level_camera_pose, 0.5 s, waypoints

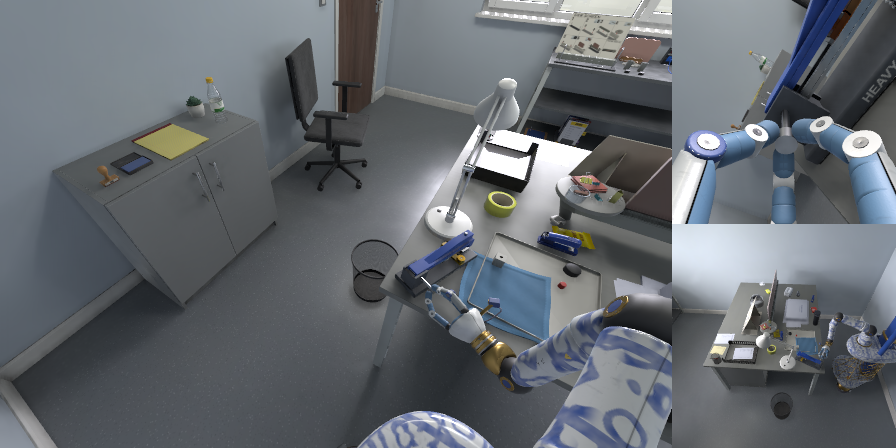R 275 700 419, -52 -1 85, 0 100 1, 13, tips 0 -13 146, 13 8 146, -14 8 146. Base. Head 31 46. Camera 763, 0 72 70, 100 0 0
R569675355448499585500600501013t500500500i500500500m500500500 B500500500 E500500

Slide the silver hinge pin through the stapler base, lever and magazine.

R566675359447499585500600501000t500505497i493497496m508496496 E498500
